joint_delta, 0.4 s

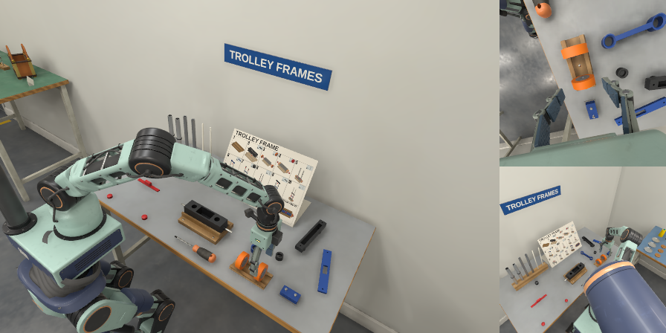R joints 78 53 29 83 -29 52 -130, 325 -497 100, 0 0 -100, 100 -1 0, 88. Torso joints 324. Base. Camera -267 -770 974, 69 41 -60, 54 -84 6

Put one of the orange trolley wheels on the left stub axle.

R486543481491485464509500
